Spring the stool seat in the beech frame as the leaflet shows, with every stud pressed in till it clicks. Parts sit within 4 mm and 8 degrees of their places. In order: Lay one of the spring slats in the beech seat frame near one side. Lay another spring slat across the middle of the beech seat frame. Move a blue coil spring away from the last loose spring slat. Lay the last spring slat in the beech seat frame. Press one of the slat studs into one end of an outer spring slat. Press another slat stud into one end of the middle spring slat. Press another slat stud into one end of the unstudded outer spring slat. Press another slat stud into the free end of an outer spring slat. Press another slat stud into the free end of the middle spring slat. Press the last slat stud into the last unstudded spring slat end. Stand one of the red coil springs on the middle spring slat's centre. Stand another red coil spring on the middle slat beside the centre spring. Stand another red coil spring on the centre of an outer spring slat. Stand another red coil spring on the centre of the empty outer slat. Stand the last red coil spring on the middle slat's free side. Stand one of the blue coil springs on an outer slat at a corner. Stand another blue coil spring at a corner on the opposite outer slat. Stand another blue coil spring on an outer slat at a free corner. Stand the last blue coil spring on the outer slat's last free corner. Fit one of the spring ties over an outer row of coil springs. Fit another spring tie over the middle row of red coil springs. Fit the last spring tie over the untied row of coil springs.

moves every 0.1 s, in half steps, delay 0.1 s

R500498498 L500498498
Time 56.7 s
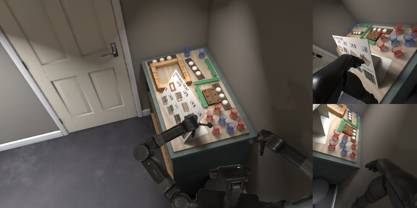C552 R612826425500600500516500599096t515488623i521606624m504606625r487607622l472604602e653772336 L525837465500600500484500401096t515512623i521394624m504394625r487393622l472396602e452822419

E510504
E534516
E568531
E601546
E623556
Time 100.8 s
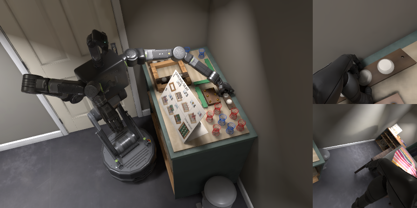C552 R418784445500600500565500424096t515488623i521606624m504606625r487607622l472604602e323729471 L598896569502598480403497476034t515487610i516419611m506456574r490460566l478461559e509810600

Lt501486501i502515499m500500497r500500497l501500497
Lt501479498i503521494
Lm500500497r500500497l501500497
Lt501480496i503520493m500500497r500500497l501500498
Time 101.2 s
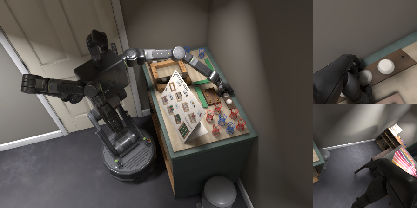C552 R418784445500600500565500424096t515488623i521606624m504606625r487607622l472604602e323729471 L598895569502598480403497476032t516485611i516420613m506456571r491460563l479461557e509810600

Lm500500497l500500498
L498498500m500500497r500500497l500500498
L498492500t501481497i502520493m500500497l500500498
L498484500m500500497r499499497l500499498
L498474500
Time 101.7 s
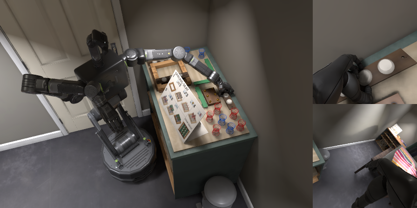C552 R418784445500600500565500424096t515488623i521606624m504606625r487607622l472604602e323729471 L598895569502598480403497476031t516485611i516421612m506456567r491460559l479461554e509809600

L498464500t501480496i503517495m500500497l500499499
L498452500
L498448500t502479494m500499498r500499499l500499499
L498454498
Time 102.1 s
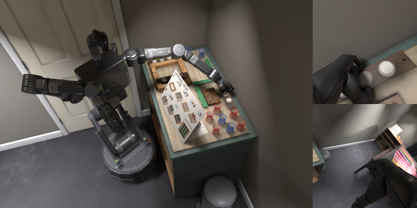C552 R418784445500600500565500424096t515488623i521606624m504606625r487607622l472604602e322729470 L598889569502598481403497476031t514486613i516424610m506456563r490459557l478460552e509806603

L498470500
Lt503479494i501515496r500498499l500499499
L498494500
hold
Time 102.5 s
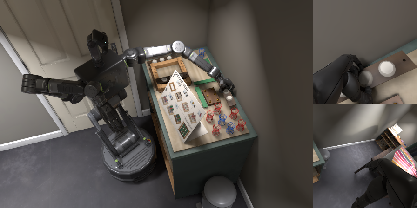C552 R418784445500600500565500424096t515488623i521606624m504606625r487607622l472604602e322729470 L598883569502598481403497476031t515486613i516424610m506455563r490458556l478459551e508803606

hold
hold
L491468504500494500500
L477440512500486502500
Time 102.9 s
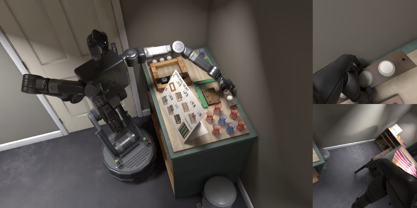C552 R418784445500600500565500424096t515488623i521606624m504606625r487607622l472604602e322729470 L598883569502598481403497476031t515486613i516424610m506455563r490457556l478458551e508803606

L450424529500474502500
L420430548499466504500
L396448564497460504500
L384468572497456504500
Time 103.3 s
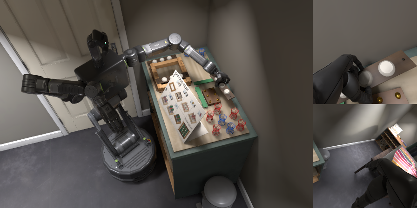C552 R418784445500600500565500424096t515488623i521606624m504606625r487607622l472604602e322729470 L589871574504598481408496462031t515486613i516424610m506455563r490457556l478458551e504798619

L378484572497452506500
L379494570495450505500
Re502500500 L379498570495448505500e433518573
L381500571495448505500
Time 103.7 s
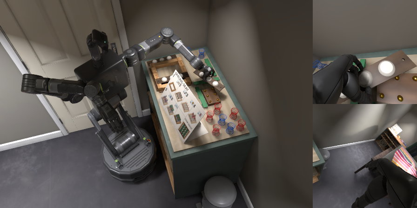C552 R418783446500600500565500424096t515488623i521606624m504606625r487607622l472604602e322729470 L564867590509597480427493432031t515486613i516424610m506455563r490457556l478458551e491798638

L379500570495446505500t503479493i502514497
L378500572497446506500
L378500572495444503500e421518552
L379500570495446503500e415518549
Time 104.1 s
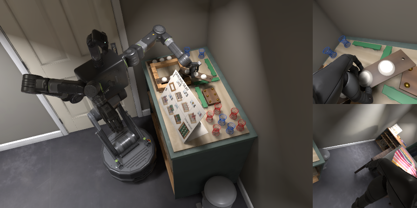C552 R418783446500600500565500424096t515488623i521606624m504606625r487607622l472604602e322729470 L540867605515597481457489410031t516485612i516423611m506455563r490457556l478458551e477801651

L379500570495448503500e408516545
L379502570495448503500e400514542
L379506570496450501500e391514536
L381514569496454501500e382508532
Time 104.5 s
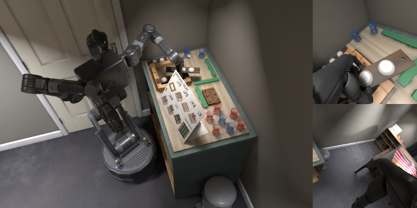C552 R418783446500600500565500424096t515488623i521606624m504606625r487607622l472604602e323729470 L517867619522596483491485402031t516485612i516423611m506455563r490457556l478458551e458805660

L392528563498460502500e392504522
L409542552498466502500e416490512
L439552533498474502500e460480505
L466550518500482502500e487486504
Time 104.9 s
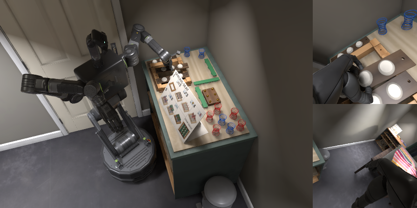C552 R417783446500600500565500424096t515488623i521606624m504606625r487607622l472604602e323729470 L499872630526596487515483403031t516485612i516423611m506455563r490457556l478458551e438806665

L487532506500490500500e500496500
L496512499500496500500
L498500498
hold
